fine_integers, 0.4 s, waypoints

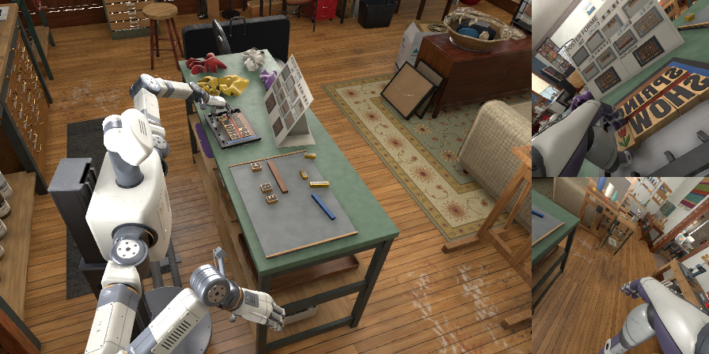R 403 -382 269, 0 0 -100, 100 0 0, 96, tips 15 -12 123, 21 106 124, 4 106 125, -13 107 122, -28 104 102. L 302 822 32, 18 8 -98, -93 -31 -20, 42, tips 15 -17 124, 24 -75 125, 6 -75 126, -10 -43 56, -22 -42 51. Base. Camera 363 -861 1249, 7 71 -70, 100 -7 3
40299,-38167,26911,-22211,-22208,-5,9600,1495,-1205,12306,2110,10567,12423,395,10634,12532,-1254,10670,12162,-2809,10438,10221,30179,82163,3232,-24099,17297,-1484,4244,1481,-1717,12436,2401,-7459,12541,626,-7463,12563,-997,-4310,5571,-2190,-4180,5120,0,0,0

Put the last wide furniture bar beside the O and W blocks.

40239,-38077,26969,-22216,-22212,-1,9600,1492,-1200,12307,2113,10562,12425,393,10631,12533,-1256,10666,12164,-2810,10436,10223,30792,82318,3432,-23631,16906,-2005,4715,1485,-1550,12437,2402,-7623,12544,624,-7628,12567,-995,-4044,6044,-2143,-4068,5530,4,0,0
